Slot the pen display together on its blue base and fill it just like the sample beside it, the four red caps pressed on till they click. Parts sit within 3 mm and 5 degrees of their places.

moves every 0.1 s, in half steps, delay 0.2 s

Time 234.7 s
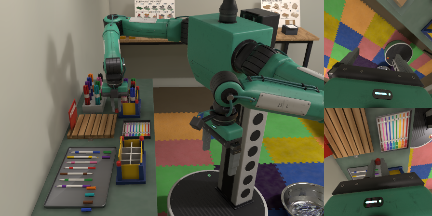C528 R449672565500600501600500505017e438598655 L538630424500600500455500589110e629597432

R535504397e502502387
R537504397
R539504396
R541502398
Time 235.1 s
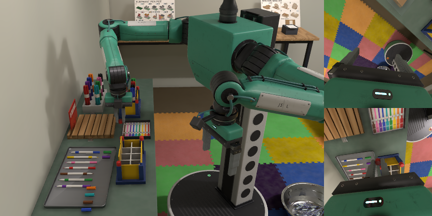C528 R456672542500600501600499505017e436599631 L538630424500600500455500589110e629597432

R544502399
R546504401
R546504401
R549506404
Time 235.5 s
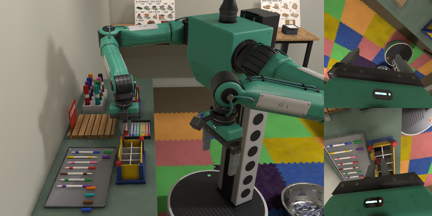C528 R464673520501600501600499505017e440601608 L538630424500600500455500589110e629597432

R551510410
R547516423
R539520439
R524522463
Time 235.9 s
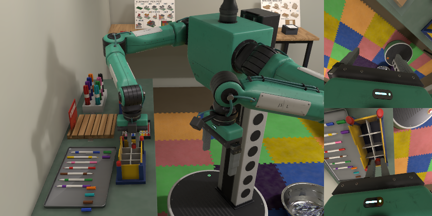C528 R474674499501600501600499505017e449604588 L538630424500600500455500589110e629597432

R512522483
R505516495
hold
hold
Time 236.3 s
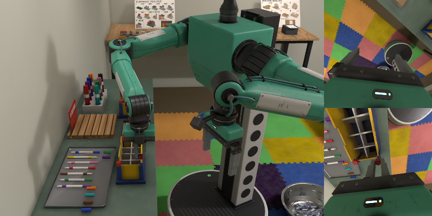C528 R480678490500600500600500505017e455607578 L538630424500600500455500589110e629597432

hold
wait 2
R499502506
hold
hold
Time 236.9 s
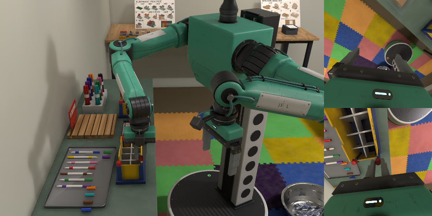C528 R480679489500600500600500505017e456608578 L538630424500600500455500589110e629597432

hold
R502508501
R502516501
R500522502
R501522504
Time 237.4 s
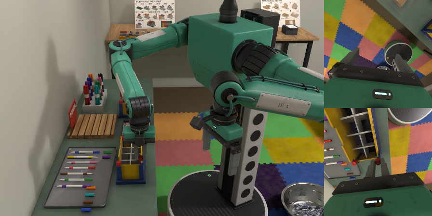C528 R480680490500600500600500505017e455608578 L538630424500600500455500589110e629597432

R501522504
R500518502
hold
R501508504
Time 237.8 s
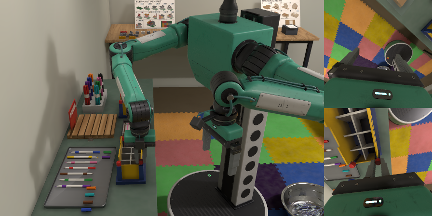C528 R480684490500600500600500505017e456610578 L538630424500600500455500589110e629597432

hold
hold
R501506504500500500510
R501506504500500500508
hold
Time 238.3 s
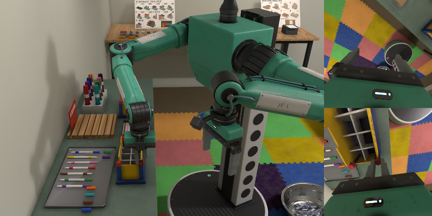C528 R480685490500600500600500505017e456611578 L538630424500600500455500589110e629597432

hold
hold
hold
hold
R500484502
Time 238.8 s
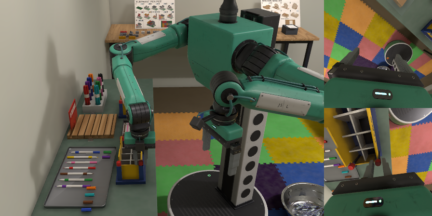C528 R480685490500600500600500505025e456611578 L538630424500600500455500589110e629597432

R500470502500500502500
R500474502
hold
hold
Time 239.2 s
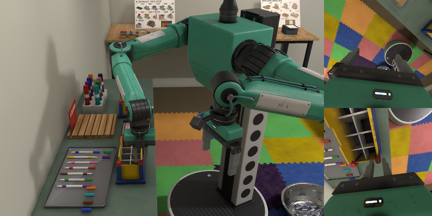C528 R480681490500600500600500505025e456609578 L538630424500600500455500589110e629597432

R500502502500500500475
hold
hold
hold
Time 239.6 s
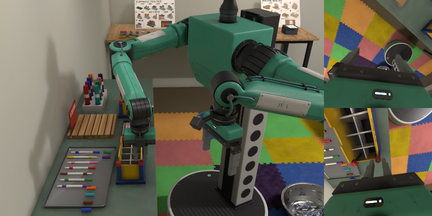C528 R480681490500600500600500505013e456609578 L538630424500600500455500589110e629597432

hold
R500508502
R500512502
R501510504
hold
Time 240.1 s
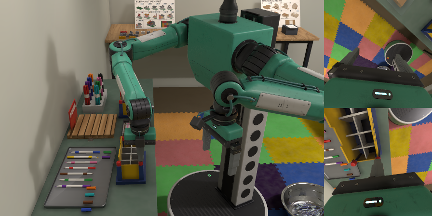C528 R480681490500600500600500505000e456609578 L538630424500600500455500589110e629597432

hold
R500516502
R500524502
R501532504
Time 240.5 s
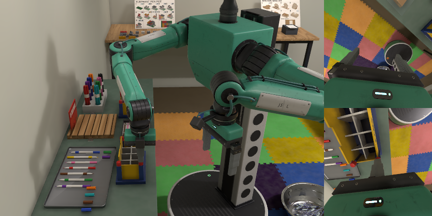C528 R480682490500600500600500505000e456609578 L538630424500600500455500589110e629597432

R501536504
R501538504
hold
hold
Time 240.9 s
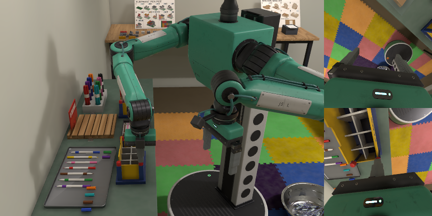C528 R480682490499600500600501505000e456610578 L539630424500600500455500589110e629597432

R501514504
R499488506
R491466514
R478446530
R458450555499500502500
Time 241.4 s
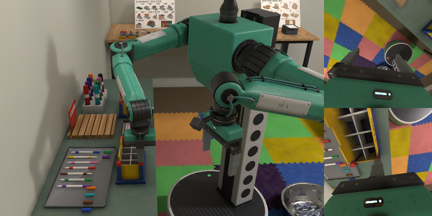C528 R480682490500600501600500505000e456609578 L538631423500600500455500589110e629597432

R439466572499500504522
R425482582
R422492586500500502500e458474584
R424496586501500504500
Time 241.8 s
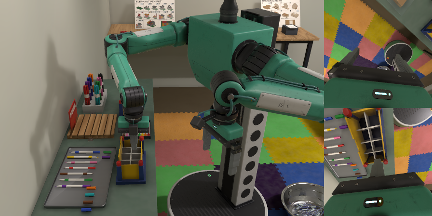C528 R474673497498600500600502505000e449603588 L538630424500600500455500589110e629597432

R426498585
R426502587501500504500
R422502586499500504500
R422500586499500504500
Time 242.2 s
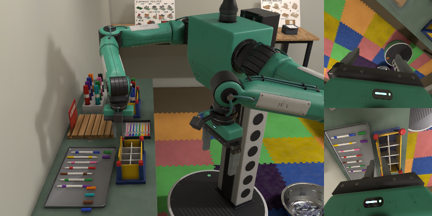C528 R456671517496600500600504505022e441599607 L538630424500600500455500589110e629597432

R424500586501500504500
R424500586501500504500
R424500586501500504500
R424500586501502504500e500484576
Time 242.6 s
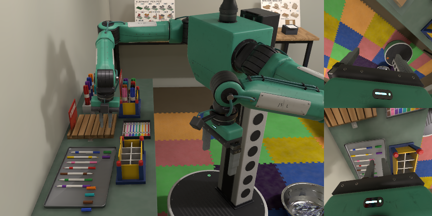C528 R439671535493600499600507505022e437598626 L538630424500600500455500589110e629597432

R426502585501502504500
R424500586499500504500
R422498586499500504500
R424500588501500504500
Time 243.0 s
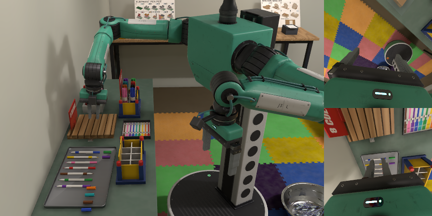C528 R423671552490600500599510505022e436597643 L538631424500600500455500589110e629598432

R424502588501500504500
R426504585499500504500e511492557
R429504581499500504500 Le496488499
R437506573501500504500
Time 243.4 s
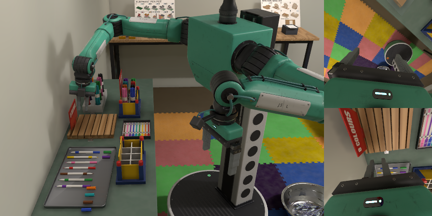C528 R409670568488599500599512505022e439597659 L538630424500600500455500589110e629598432

R449512561501500504500
R462508540
R476512528e501496506
R489508515e500492500
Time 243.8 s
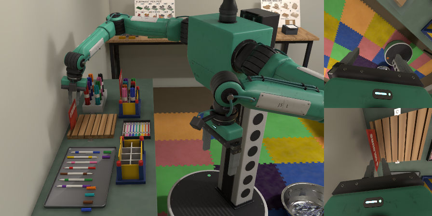C528 R393671585485599499599515505022e441598668 L538630424500600500455500589110e629597432

hold
hold
hold
hold
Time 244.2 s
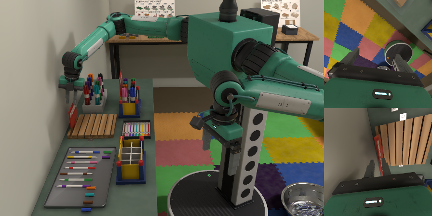C528 R390673588485599499599515505022e441598669 L538630424500600500455500589110e630596432

hold
R502502501
R502502500
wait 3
R503522503
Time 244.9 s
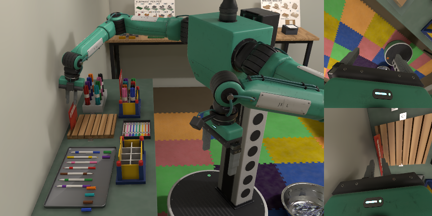C528 R390673588484599499599516505022e441598669 L538630424500600500455500589110e630596432

R502542501
R500540502
R500524502
hold
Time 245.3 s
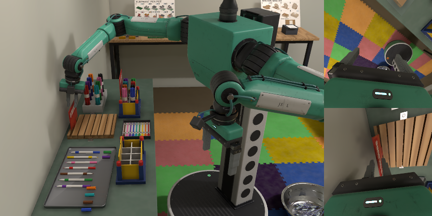C528 R390678588485599499599515505022e441600669 L538630424500600500455500589110e630596432

hold
hold
R500502500500500500495
hold
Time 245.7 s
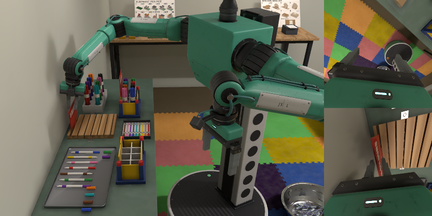C528 R390680588484599499599516505022e441601668 L538630424500600500455500589110e630596432

R500502502500500500495
hold
R500500502500500500496
hold
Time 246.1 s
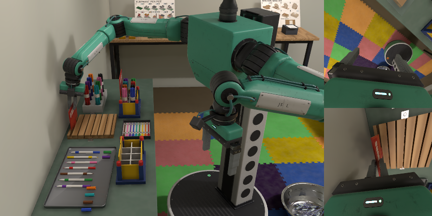C528 R390680588485599499599515505012e441601668 L538630424500600500455500589110e630596432

R500500502500500500497
hold
hold
R499500502499500504504
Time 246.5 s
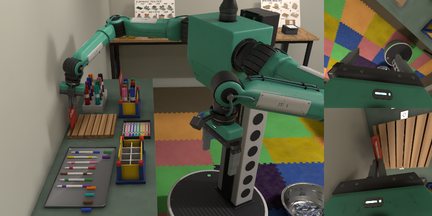C528 R390680588485599500599515505006e441601668 L538630424500600500455500589110e630596432

R499500502499500504500
hold
hold
hold
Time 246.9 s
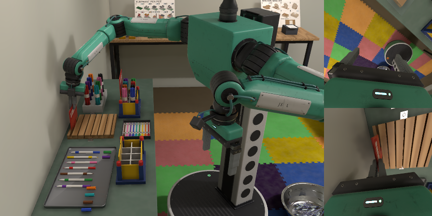C528 R391680588485599499599515505006e441601668 L538630424500600500455500589110e630596432

hold
R498478500
R500454500
R509440487500500502500
R525440474
R544446452500500498504
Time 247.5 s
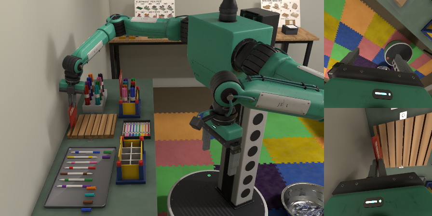C528 R390675588485599499599515505005e441599669 L538630424500600500455500589110e629596432

R558454435499500496500e491468463
R568466424501500496500
R572474421501500496500
R572478421499500494500
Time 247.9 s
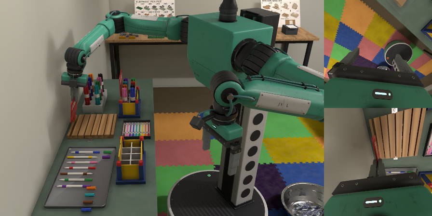C528 R398664579486599499599514505004e440594665 L538630424500600500455500589110e629597432

R572482421499500494500
R572482421501500494500
R572482421
R572482421499500496500e497480425
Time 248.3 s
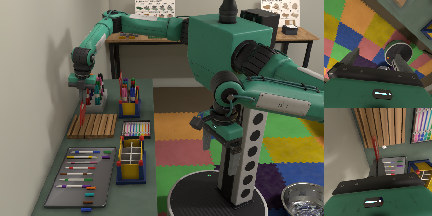C528 R413659562489599500599511505004e438592653 L538630424500600500455500589110e629597432

R572482421499500494500
R572482421
R572484421499500496500
R572484421499500496500
